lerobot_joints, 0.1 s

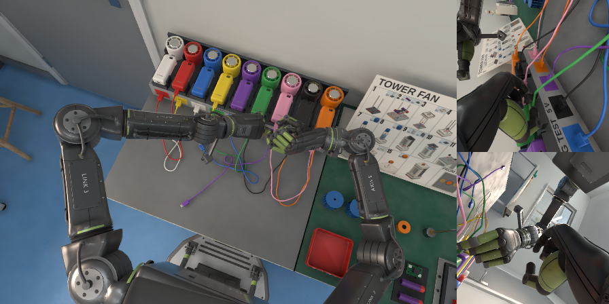R joints 60 30 -48 77 -40 72 19, 519 -2 221, 39 92 -3, -92 39 0, 10, tips 18 29 107, 18 65 108, 7 43 74, -10 40 66, -22 39 59. L joints 101 37 -117 104 41 -19 2, 569 50 95, 73 -2 -69, 0 100 -3, 2, tips 18 -34 106, 18 -58 108, 7 -45 62, -11 -43 56, -22 -41 51. Torso joints 346. Base. Camera 176 1 951, 30 10 -95, 35 -94 1
{"right_j1.pos": 59.5, "right_j2.pos": 29.6, "right_j3.pos": -48.2, "right_j4.pos": 77.4, "right_j5.pos": -39.5, "right_j6.pos": 72.4, "right_j7.pos": 18.7, "right_grip.pos": 10, "right_thumb_x.pos": 17.7, "right_thumb_y.pos": 29.4, "right_thumb_z.pos": 106.5, "right_index_x.pos": 17.6, "right_index_y.pos": 65.0, "right_index_z.pos": 107.9, "right_middle_x.pos": 6.6, "right_middle_y.pos": 43.2, "right_middle_z.pos": 73.9, "right_ring_x.pos": -10.0, "right_ring_y.pos": 40.2, "right_ring_z.pos": 65.8, "right_little_x.pos": -21.6, "right_little_y.pos": 38.7, "right_little_z.pos": 59.4, "left_j1.pos": 100.8, "left_j2.pos": 37.2, "left_j3.pos": -116.7, "left_j4.pos": 104.4, "left_j5.pos": 41.0, "left_j6.pos": -19.0, "left_j7.pos": 1.8, "left_grip.pos": 2, "left_thumb_x.pos": 17.8, "left_thumb_y.pos": -34.2, "left_thumb_z.pos": 106.1, "left_index_x.pos": 18.3, "left_index_y.pos": -58.0, "left_index_z.pos": 107.9, "left_middle_x.pos": 6.5, "left_middle_y.pos": -44.8, "left_middle_z.pos": 62.2, "left_ring_x.pos": -10.5, "left_ring_y.pos": -42.6, "left_ring_z.pos": 56.0, "left_little_x.pos": -22.1, "left_little_y.pos": -41.5, "left_little_z.pos": 51.3, "t1.pos": 345.6, "forward.pos": 0.0, "left.pos": 0.0, "turn_left.pos": 0.0}

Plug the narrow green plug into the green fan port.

{"right_j1.pos": 59.6, "right_j2.pos": 29.6, "right_j3.pos": -48.2, "right_j4.pos": 77.3, "right_j5.pos": -39.5, "right_j6.pos": 72.4, "right_j7.pos": 18.7, "right_grip.pos": 10, "right_thumb_x.pos": 17.7, "right_thumb_y.pos": 29.6, "right_thumb_z.pos": 106.8, "right_index_x.pos": 17.3, "right_index_y.pos": 64.2, "right_index_z.pos": 107.8, "right_middle_x.pos": 6.6, "right_middle_y.pos": 43.6, "right_middle_z.pos": 73.6, "right_ring_x.pos": -10.0, "right_ring_y.pos": 40.1, "right_ring_z.pos": 66.0, "right_little_x.pos": -21.4, "right_little_y.pos": 39.3, "right_little_z.pos": 59.5, "left_j1.pos": 100.7, "left_j2.pos": 36.9, "left_j3.pos": -116.7, "left_j4.pos": 104.0, "left_j5.pos": 41.0, "left_j6.pos": -18.8, "left_j7.pos": 1.8, "left_grip.pos": 0, "left_thumb_x.pos": 18.8, "left_thumb_y.pos": -45.1, "left_thumb_z.pos": 100.4, "left_index_x.pos": 20.4, "left_index_y.pos": -47.0, "left_index_z.pos": 101.0, "left_middle_x.pos": 6.5, "left_middle_y.pos": -44.8, "left_middle_z.pos": 62.2, "left_ring_x.pos": -10.3, "left_ring_y.pos": -42.5, "left_ring_z.pos": 56.0, "left_little_x.pos": -21.4, "left_little_y.pos": -40.7, "left_little_z.pos": 52.0, "t1.pos": 345.6, "forward.pos": 0.1, "left.pos": 0.0, "turn_left.pos": 0.0}
